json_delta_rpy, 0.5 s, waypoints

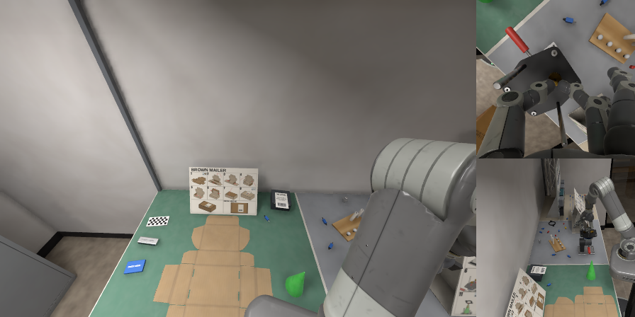R 403 -313 241, 11 8 -99, 91 -42 7, 3, tips 0 -13 173, 30 98 175, 0 14 177, -30 98 174. Base. Camera 21 181 903, 75 22 -62, 28 -96 0

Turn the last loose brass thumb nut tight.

{"arm": {"position": {"x": 2.8, "y": 5.2, "z": -7.9}, "rotation": {"roll": 2.0, "pitch": -0.8, "yaw": -9.2}, "grip": 0.00, "thumb": {"thumb_x": 0.0, "thumb_y": 15.1, "thumb_z": -7.1}, "index": {"index_x": 0.0, "index_y": -2.6, "index_z": 1.1}, "middle": {"middle_x": 0.0, "middle_y": -31.3, "middle_z": -16.6}, "ring": {"ring_x": 0.0, "ring_y": -3.0, "ring_z": 1.4}}, "base": {"forward": 0.0, "left": -0.1, "turn_left": 0.0}}
